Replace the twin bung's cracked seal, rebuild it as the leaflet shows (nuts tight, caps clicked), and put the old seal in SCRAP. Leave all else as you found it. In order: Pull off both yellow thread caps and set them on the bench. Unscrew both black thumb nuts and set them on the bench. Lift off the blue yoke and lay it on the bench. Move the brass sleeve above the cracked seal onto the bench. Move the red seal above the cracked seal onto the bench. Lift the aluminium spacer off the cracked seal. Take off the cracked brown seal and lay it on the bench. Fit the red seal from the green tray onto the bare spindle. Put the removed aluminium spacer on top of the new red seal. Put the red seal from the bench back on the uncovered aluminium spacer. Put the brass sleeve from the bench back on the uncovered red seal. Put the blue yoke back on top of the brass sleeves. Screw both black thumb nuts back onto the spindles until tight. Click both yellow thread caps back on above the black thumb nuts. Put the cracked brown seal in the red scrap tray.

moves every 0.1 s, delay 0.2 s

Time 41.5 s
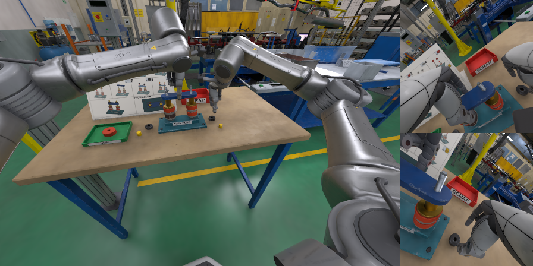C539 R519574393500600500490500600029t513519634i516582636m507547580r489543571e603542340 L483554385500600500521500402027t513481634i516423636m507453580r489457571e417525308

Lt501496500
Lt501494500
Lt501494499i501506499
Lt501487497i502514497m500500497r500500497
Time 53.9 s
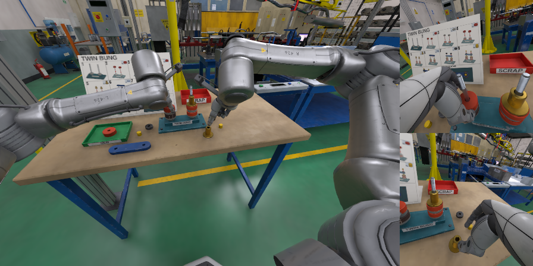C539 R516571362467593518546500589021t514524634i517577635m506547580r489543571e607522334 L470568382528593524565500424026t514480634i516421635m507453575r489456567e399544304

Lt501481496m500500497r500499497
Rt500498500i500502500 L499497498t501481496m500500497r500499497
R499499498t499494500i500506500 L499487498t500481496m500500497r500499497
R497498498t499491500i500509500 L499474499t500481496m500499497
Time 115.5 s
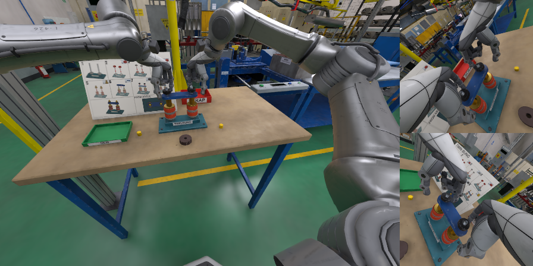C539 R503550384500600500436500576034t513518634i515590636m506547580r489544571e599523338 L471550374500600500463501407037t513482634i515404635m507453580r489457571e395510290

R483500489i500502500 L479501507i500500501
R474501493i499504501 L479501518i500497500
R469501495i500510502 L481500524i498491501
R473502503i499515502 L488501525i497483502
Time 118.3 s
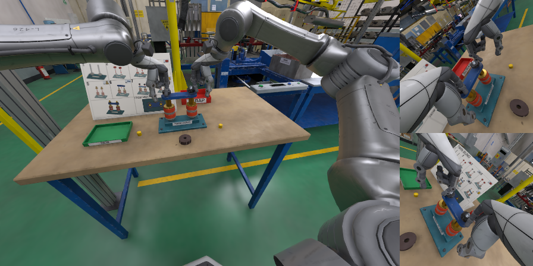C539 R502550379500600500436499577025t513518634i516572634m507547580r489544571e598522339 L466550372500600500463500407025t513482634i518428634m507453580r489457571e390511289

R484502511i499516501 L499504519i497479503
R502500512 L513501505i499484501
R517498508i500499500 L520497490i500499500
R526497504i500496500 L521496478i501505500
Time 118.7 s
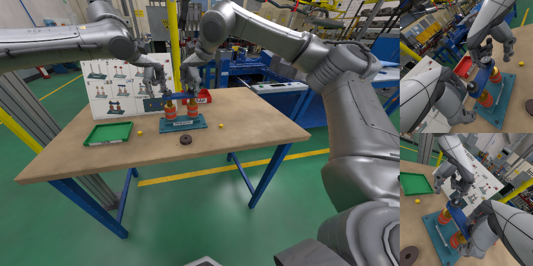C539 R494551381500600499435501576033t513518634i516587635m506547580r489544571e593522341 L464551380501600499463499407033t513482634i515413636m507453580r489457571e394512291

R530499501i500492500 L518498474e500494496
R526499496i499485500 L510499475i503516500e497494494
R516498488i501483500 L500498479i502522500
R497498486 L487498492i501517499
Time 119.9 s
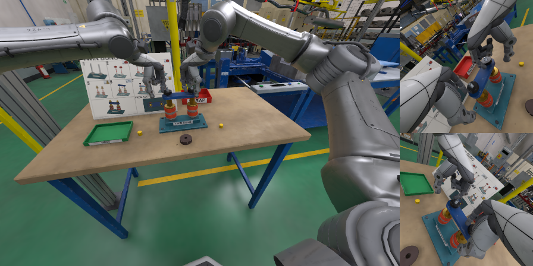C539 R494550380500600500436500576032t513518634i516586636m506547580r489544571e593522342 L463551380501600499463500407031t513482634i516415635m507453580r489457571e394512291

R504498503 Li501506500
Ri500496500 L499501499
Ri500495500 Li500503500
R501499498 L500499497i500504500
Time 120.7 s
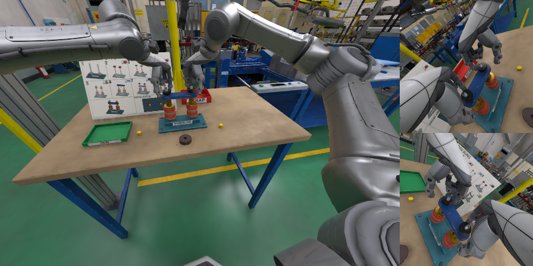C539 R499550385500600500435500576034t513518634i516588636m506547580r489544571e595523340 L470550377500600500463500407034t513482634i515410636m507453580r489457571e396510292

R498498486i501496499 L487499492i500514499
R482500489i500501500 L480501507i499501500
R474501493i500503501 L479501518i499496500
R469501495i500510502 L481500524i498491501
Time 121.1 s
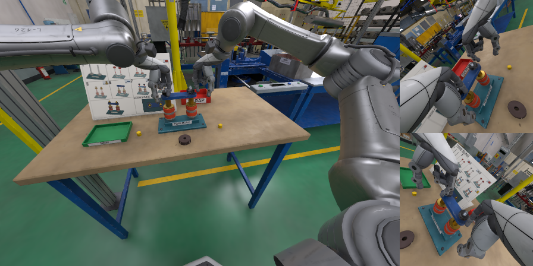C539 R505550381499600501435499576029t513518634i516580635m506547580r489544571e602524338 L469550370500600501463501407029t513482634i517421635m507453580r489457571e391509289

R473502503i500515502 L488501524i498483502
R483502511i499516502 L499503520i497479502
R502500511i499509500 L513501505i499484500
R517497508i500499500 L520497489i500499500
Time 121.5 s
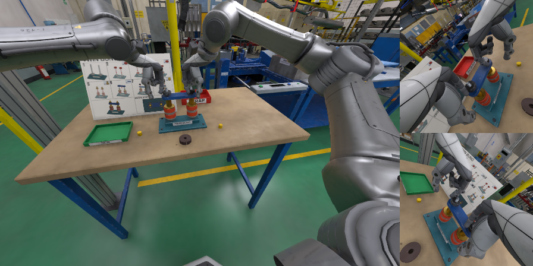C539 R495551380500600500436500576031t513518634i517584636m507547580r489544571e592523342 L463550379501600500463500407030t513482634i516418636m507453580r489457571e394513292

R526496504 L521495478i501505500e504492499
R529498502i500491500 L517498474i501508500
R526499496i499484499 L510499474i503516500
R516498488i500483499 L500498477i503523500
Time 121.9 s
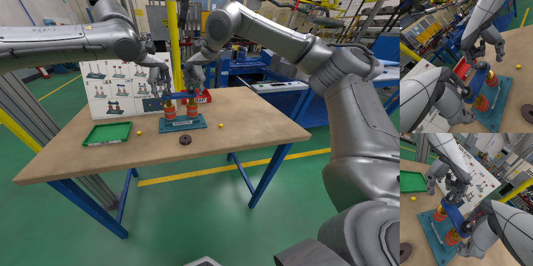C539 R501550383500600500435500576038t513518634i516597635m506547580r489544571e599524338 L470550375500600500463500407039t513482634i514400635m507453580r489457571e395509290

R498498486i501490499e500497499 L486498490i501519499
R482500488i500500501e488495505 L479500506i500502500
R473501493i500504501 L479501520i499496501
R470501496i500509501 L484500526i499494501
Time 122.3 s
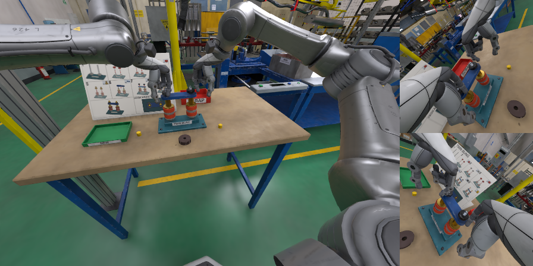C539 R505550380499600500436499576028t513518634i516578635m507547580r489544571e600523338 L468550370500600501463501407028t513482634i517423635m507453580r489457571e390510288

R474501503i499515502 L490502524i498487502
R484502510i499517501 L499502519i497480502
R501501511i499510500 L513501506i498483501
R517498509i500500499 L520498492i500497500
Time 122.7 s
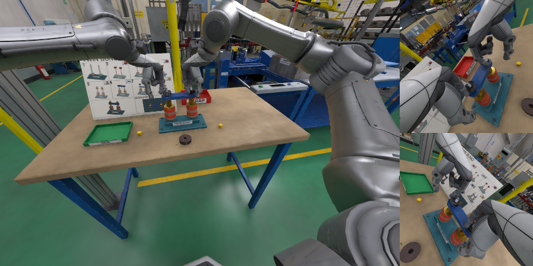C539 R494550380500600500435500576031t513518634i516583636m507547580r489544571e592522342 L463550379501600500463500407029t513482634i517420635m507453580r489457571e393512292

R526496505i500496500 L519497495i501503500
R530498502i500492500 L512498510i501506500e517500512
R527499496i500484500 L507500512i501508500e514501510
R518499488i501481500 L504499504i500503500
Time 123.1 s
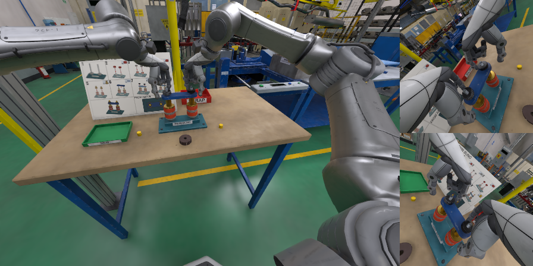C539 R499550383500600500435500576038t513518634i517597635m506547580r489544571e596523340 L469550379500600500463500407034t513482634i515410636m507453580r489457571e396511293

R500498484i501489500 Li500501500
R483498485i500500501
R472499492i500504500 L497500500
R468500497i500506500
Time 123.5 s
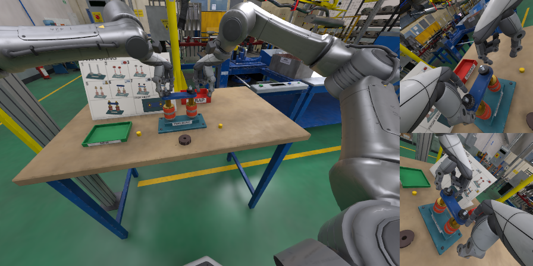C539 R506550380499600500436499576029t513518634i516579635m507547580r489544571e602524337 L470550382500600500463500407031t513482634i516417636m507453580r489457571e398511295

R473501503i499513501
R483501509i499517502
R500500512i499513501
R515499511i500503500
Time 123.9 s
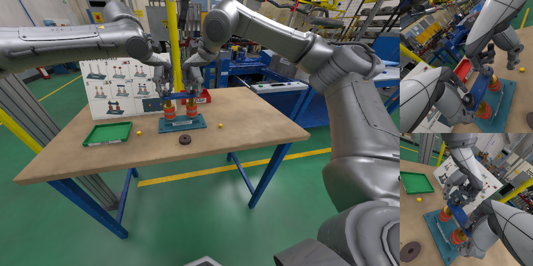C539 R495550379500600500435500576028t513518634i517577635m507547580r489544571e593522341 L470550383500600500463500407031t513482634i516417636m507453580r489457571e399511295

R526498507i500497500
R530498502i499492499
R527499495i499485500
R518499488i500481500
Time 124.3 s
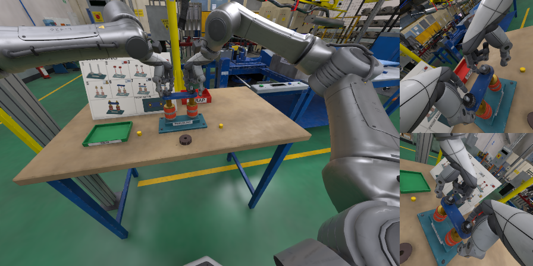C539 R501550384499600500435499576038t513518634i517598635m506547580r489544571e599524339 L470550382500600500463500407031t513482634i516417636m507453580r489457571e399511294

R501499484i502486499
R484499486i500498500
R473499492i500503500e478494510
R468499497i500506501
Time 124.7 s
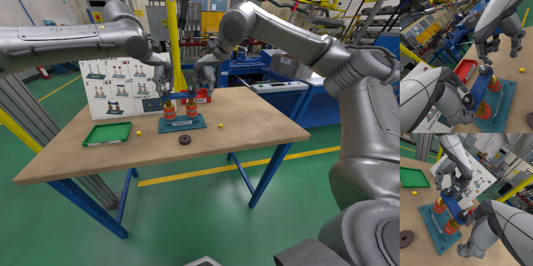C539 R505550380499600500436499576029t513518634i516579635m507547580r489544571e601524338 L470550382500600500463500407031t513482634i516417636m507453580r489457571e398511295

R472501502i500513502
R481502509i499518502
R494500519i499513501
R503499525i499503500
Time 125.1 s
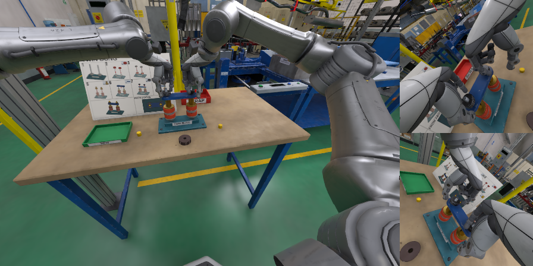C539 R495550379500600500435500576027t513518634i517576635m507547580r489544571e593522341 L470550383500600500463500407031t513482634i516417636m507453580r489457571e399511295

R505498518i500498500
Ri500496500
Ri500497500
R499499498
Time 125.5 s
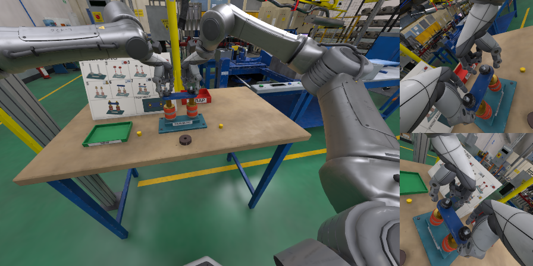C539 R495551387500600499435500576033t513518634i516587636m506547580r489544571e590524342 L470551382500600500463500407031t513482634i516417636m507453580r489457571e399511295

Ri500499500 Li500502500
Rt500503500i500495500 Lt501496500i500505500
R499499498i500494500 Li500506500
Rt501504500i500494500 L500498498t501496500i500506500
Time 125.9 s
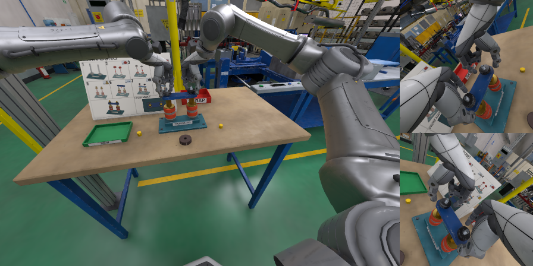C539 R495551387500600500435500576031t513518634i516584636m506547580r489544571e591524342 L470551382500600500463500407030t513482634i516418636m507453580r489457571e399511295

Rt501504500i500494500 Lt501496500i500506500
R499498499i500494500 Li500506500
Rt501503500i500494500 Lt501496500i500506500
Rt501504500i500494499 Lt501496500i500501499
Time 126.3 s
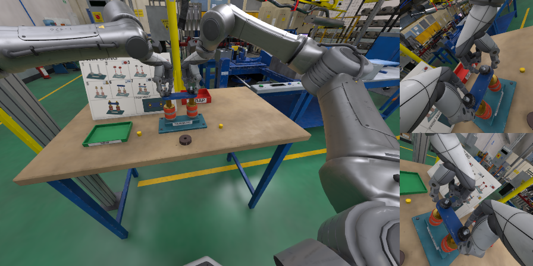C539 R495551387500600500435500576023t514522634i516577636m507547580r489544571e591524342 L470550382500600500463500407021t514477634i516425636m507453580r489457571e399511295

Ri500498499 Li500500499
Rt501504500 Lt501496500
Rt501504500 Lt501496500
Rt500503499i500496499 Lt500497500i500503500
Rt501516496i502482495m500500497r500500498 Lt501484496i502517496m500500497r500500498
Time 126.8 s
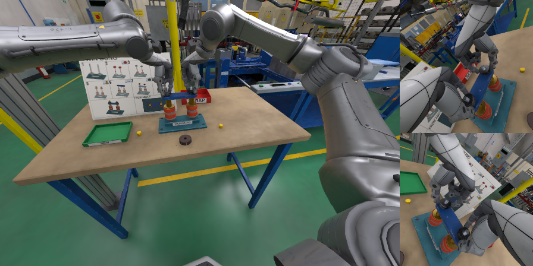C539 R495550387500600500435500576017t515526634i516574635m507547580r489544571e591523342 L470550382500600500463500407017t515473634i516425635m507453580r489457571e399511295

Rt503529490i505469489r500500497 Lt503472490i505530489r500500497
Rt503534487i506465485m500500496r500500497 Lt504466486i506534485m500500496r500500497
R499500498t503534487m500500497r500500497 L500500499t503466487i505533486m500500497r500500497
Rt504534487m500500497r500500497 Lt504465486i505534485m500500497r500500497
R499500498t504534487m500500497r500500497 L499500498t504465486i506534486m500500497r500500497
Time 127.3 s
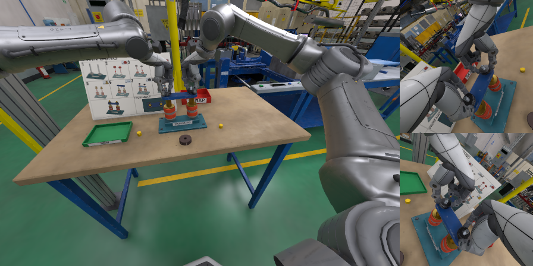C539 R495551388500600500436500576014t515529634i518571635m507547577r489544568e591523342 L470550382500600500463500407013t515471634i517428635m507453577r489456568e399511295

Rt503534487m500500497r500500497 Lt504465486m500500497r500500497
Rt503534487m500500497r500501497 Lt504465486m500500497r500499497
Rt503534487m500500497r500501497 L500501499t504465486m500500497r500499497
Rt503534487m500500497r500501497 Lt504465486m500500497r500499497
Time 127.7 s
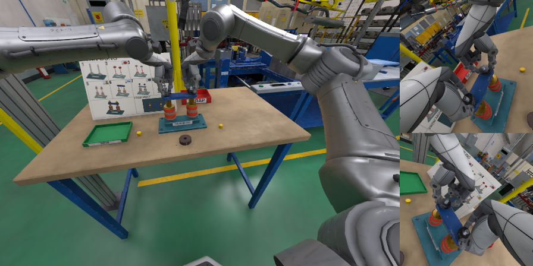C539 R495551388500600500435500576014t515529634i517571635m507547573r489544564e591524342 L470551382500600500463500407013t515470634i517428635m507453573r489456564e399511295

Rt503534487m500501497r500501498 Lt504465486m500499497r500499498
Rt503534487 Lt504465486
Rt504534487m500501498r500502499 Lt504465486r500498499
R499500498500506500500t504534487m500501499 L500500499500506500500t504465486m500499499
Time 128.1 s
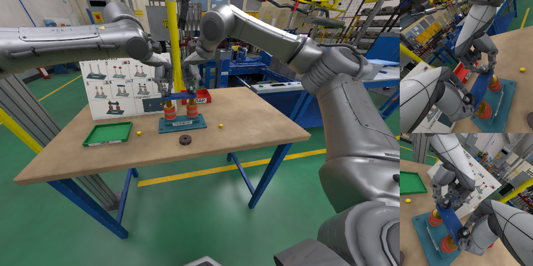C539 R495551388500600500435500576014t515529634i517571635m507547569r489545561e591524343 L470551382500600500463500407014t515470634i517428635m507453569r489455561e399511295

R499500498500514500500t504534487 L500500499500514500500t504465486
R499500498500518500500t504534487 L499501498500518500500t504465486
R499500498500519499500t503534487 L499501498500519500500t504465486
R499500498500519499500t504534487 L500501499500519500500t503465486
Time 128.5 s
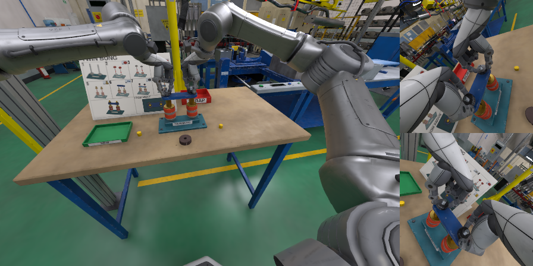C539 R495551388499600500446500584015t515529634i517571635m507549568r489547560e590522342 L470550382500600500451500413014t515470634i516428635m507451568r489453560e398513295

R500500498501519500500t503534487 L500501499500519499500t503465486
R500500498501519500500t503534487 L500500498500519499500t503465486
R499500499500519499500t503534487 L500501498500519500500t503465486
R499500499500519499500t503534487 L500501498500519500500t503465486
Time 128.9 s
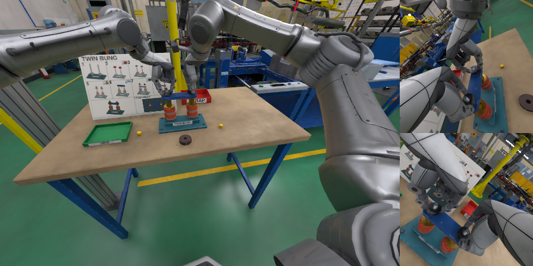C539 R495551388499600500471499596015t515529634i517572635m507549568r489547560e586518342 L471550382500600500429500430014t515470634i516428635m507451568r489453560e398517297

R499500498500519500500t503534487 L500500498500518500500t503465486e511508509
R499500498500513500500t503534487 L500501499499512500500t503465486
Rt503534487 L500501498499505500500t503465486
Rt503534487i505466486 Lt503465486
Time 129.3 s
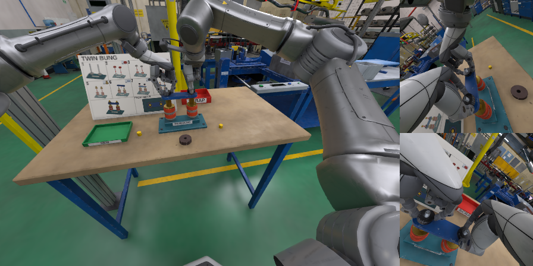C539 R495550388499600500497500600015t515529634i517572635m507549568r489547560e581514343 L471550382500600501413500451014t515470634i516428635m507451568r489453560e401521300

Rt503534487 Lt503465486
Rt503529490i504471489 Lt502470489i505530488
Rt501513497i501487497 L500500498t501487497i502513497
R499500499t500499500i499500500 Lt500501500i501500500
Li500499500
Rt500499500i500500499
Ri501500500 Lt500500499i500500499
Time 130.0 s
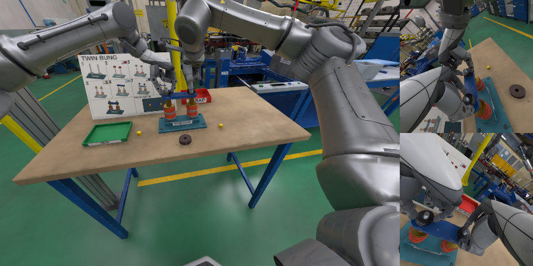C539 R495550388500600500499500600016t515528634i517573635m507549568r489547560e579514343 L470550382500600500412500452016t515471634i516427635m507451568r489453560e402521301

R500499499t500499500i501502500 L499499499t500502500i500499500
R500494498t499494499i500506500m500499502r500499502 L499493499t499507500i500494500m500501502r500501502
R500489498t498491500i499510500m500499506r500497506 L500485498t498509500i500490500m500501506r500502506
R504488497t499493500i499507500m500500506r500497507 L498480493501498500500t499507500i501492500r500503507
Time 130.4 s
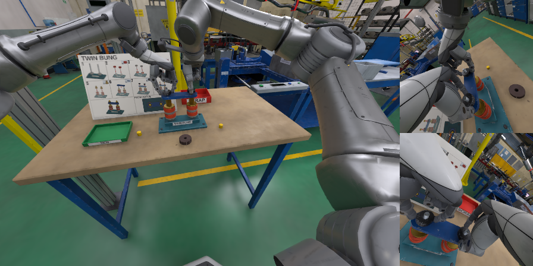C539 R495550388500600500499500600020t514526634i518575635m507549568r489547560e579514343 L470550382500600500412500453019t515473634i516425635m507451568r489453560e402521301

R508491496500499500500t499497500i499503500m500500507r500498507 L494478487501494500500t500503500i501498500m500500507r500502507
R514494494500497500500t500501500m500500506r500499505 L490483480500489500500m500500506r500501505
R519498492500495500500i500499500m500499505 L486493473500485500500i500502500m500500506e473487477
R523508491500495500500m500499503r500500502 L484502472500483500500r500500502
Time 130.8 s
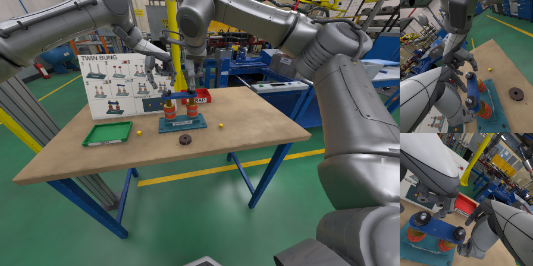C539 R497546387500600500498500600030t513518634i516583635m507548575r489544568e581512342 L469542379500600501415500447030t513481634i517417635m507453575r489456568e400517298

R525517490500494500500m500500502 L484507475500483500500
R526522491500494500500m500500501 L484514482499483500500
R525525492500494500500 L483520488499484499500
R523527492499494500500 L482525492500484500500
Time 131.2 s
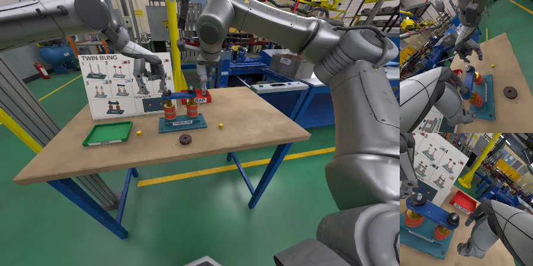C539 R508551383500600501489499599029t514520634i516582635m507547580r489543571e593515339 L462544368500600501431500427029t513481634i516418635m507453580r489456571e388513287

R521527492499494500500e524511490 L481527495500483500500
R519528492500494500500 L481528496500483500500
R518529493500494500500 L481529496500483500500
R518528494500494500500 L482529496500483500500
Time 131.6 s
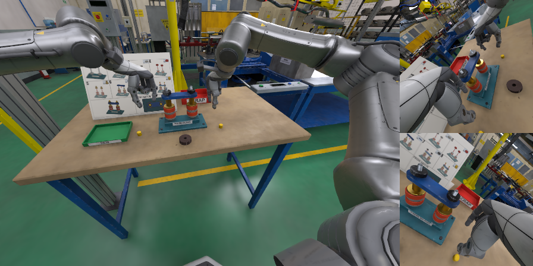C539 R517563380500600500481500598029t514520634i516582635m507547580r489543571e606521334 L454555365500600500452500412029t513481634i516418635m507453580r489456571e380515281

R516526494500494500500 L482529496500483500500
R514523494499495500500 L482528496500483500500e493510496
R512520495499496500500 L481529496500483500500
R508512497 L482527496500484501500
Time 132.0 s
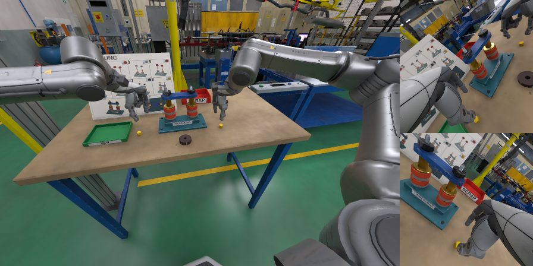C539 R525576378500600501471499596029t514520634i516582635m507547580r489543571e615526329 L446568364500600500476500403029t513481634i516418635m507453580r489456571e375519278

R503504498500499500500 L483525496500485501500
L489517497500490500500
hold
hold
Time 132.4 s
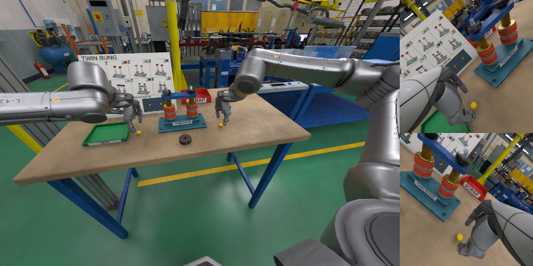C539 R528580377500600500469500595029t514520634i516582635m507547580r489543571e619528326 L439580363500600500500500400029t513481634i516418635m507453580r489456571e372525276

hold
hold
hold
R501507499t501502500i500498500 L499508499t501498500i500502500
R502516500t501504500i500496500 L499516499t501496500i500504500
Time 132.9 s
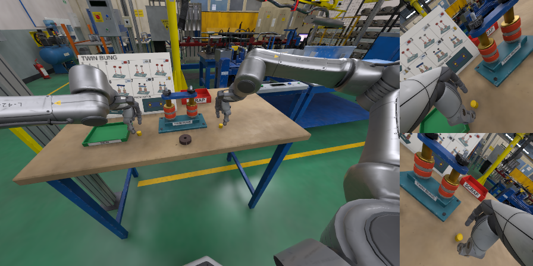C539 R528580377500600500469500595029t514520634i516582635m507547580r489543571e619528326 L439580363500600500501500400029t513481634i516418635m507453580r489456571e372525276

R501519500i500496500 L499519499
R500516499t501503500i500496500 L499516499t501496500i500504500
R500509498t501503500i500496500 L499509499i500504500
Ri499496500 L500503498t501497500
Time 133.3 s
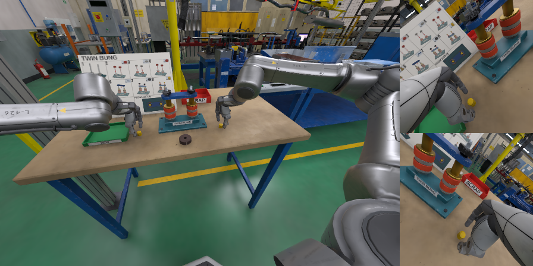C539 R528587378500600500469500595023t514523634i517578635m507547580r489543571e620531327 L439587363500600500501500400024t514478634i517422635m507453580r489456571e371530277

R500499499t501503500i500496500 Lt501497500i500504500
Ri500495500 Li500504500
Rt500503500i500495500 Lt501497500
Rt501503501i500495500 Lt501497500i500504500
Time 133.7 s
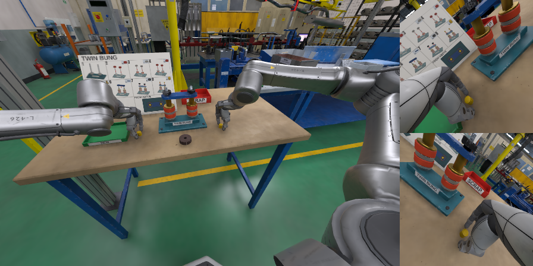C539 R528588378500600500469500595018t515526634i516574635m507547580r489543571e620531327 L439588363500600500500500400019t515474634i517426635m507453580r489456571e371530277

Ri500495500 Li500504500
Rt500504500i500495500 Lt501497500i500504500
Rt501505500i500494500 Li500504500
Rt501505500i501494500 Lt500497500i500505500
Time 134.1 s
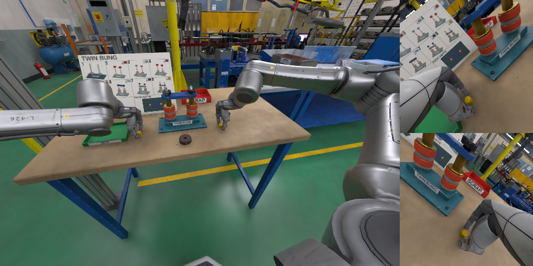C539 R528588378500600500469500595013t515529635i516569636m507547580r489543571e620531327 L439588363500600500500500400014t515471634i517430635m507453580r489456571e371530277

Rt501504500i501494500 Lt500497501i500505500
Li500505500
Rt501505499i501493498 Lt501497500i501505500
Rt501511497i502489496m500500497r500500497 Lt501494500i501506500
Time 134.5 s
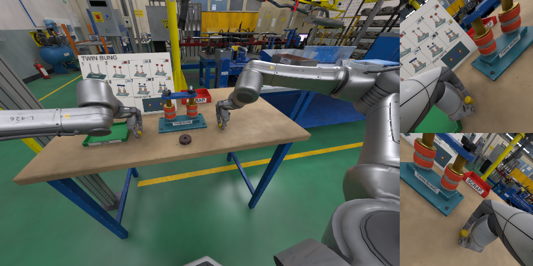C539 R528588378500600500469500595006t516533635i517565636m507547580r489543571e620531327 L439588363500600500500500400008t516468634i517434636m507453580r489456571e371530277

Rt501515495i502485494 Lt500497499i500503499
Rt501511497i501491497m500500496r500500497 Lt500492498i501508497m500500498r500500499
Rt501506498i501495498m500500497r500500497 Lt501487496i502514495m500500496r500500497
Rm500500497r500500497 Lt501485495i502515494
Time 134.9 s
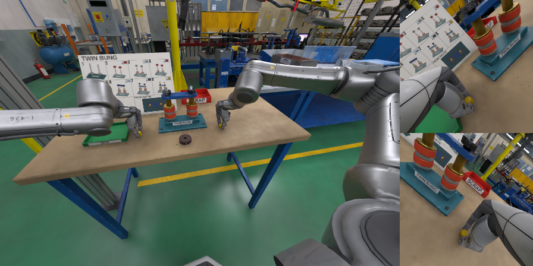C539 R528588378500600500469500595004t516534634i517563636m507547578r489543569e620531327 L439588363500600500501500400006t516466635i517436637m507453580r489456571e371530277

Rm500500497r500500497 Lt501485496m500500497r500500497
Rm500500497r500501497 Lt501485496m500500497r500500497
Lt501485496m500500497r500500497
Rm500501497 Lt501485495m500500497r500500497
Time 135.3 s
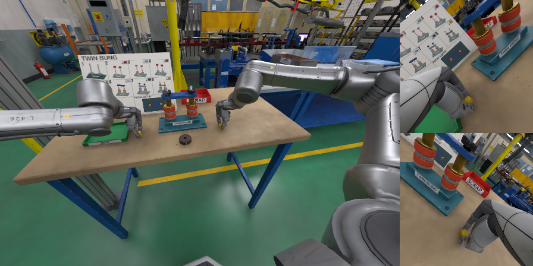C539 R528588378500600500469500595005t516534634i518563635m507547574r489544565e620531327 L439588363500600500501500400004t516465634i517437635m507452576r489456567e371530277

Lt501485495m500500497r500499497
Lt501485495m500500497r500499497
Lt501486496m500500497r500499497
Lt501486496m500500497r500499498
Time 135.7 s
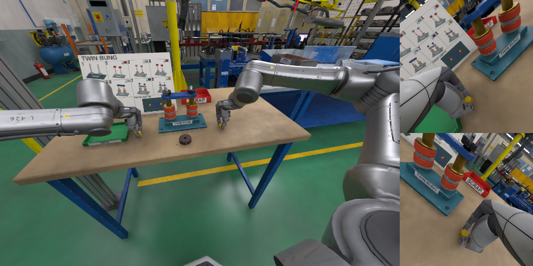C539 R528588378500600500469500595006t516534634i518563635m507548571r489544563e620531327 L439588363500600500500500400004t516465634i517437635m507452572r489456564e371530277

R499498499 L499499499t501486496i503515495m500500497
R499489499 L500490499t501486496m500499498r500499499
R498477499 L501477500t501485496r500499499e503485499
R493465501500498500500 L505464502500502500500t501486496i502515495e507478501
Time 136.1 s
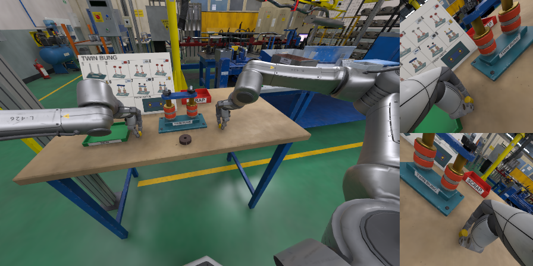C539 R528588378500600500469500595006t516534634i518563635m507548570r489544563e620531327 L438588363500600500500500400004t516465634i517437635m507452569r489455561e371530277

R485457504500494500500 L511456505500505500500t501485496e511476504
R477456506500492500500 L516455510500508500500t501486496e515478508
R471458508500491500500 L521456513500509500500t501486496e519479512
R469459509500490500500 L525457515500510500500t501486496
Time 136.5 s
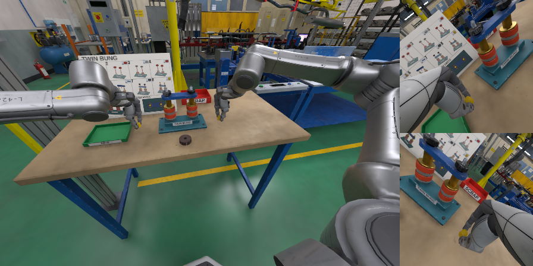C539 R524573379500600500463500593006t516534634i518563635m507548570r489544563e615526329 L442573365500600500495500400005t516465634i518437636m507451568r489454560e375520278

R469458508501489500500 L528459516501510500500t501486496
R470458508501489500500r500501499 L531462518501510500500t502486496
R470458508501490500500 L532464518501510500500t502486496
R469460508501490500500 L531466519500510500500t502486496
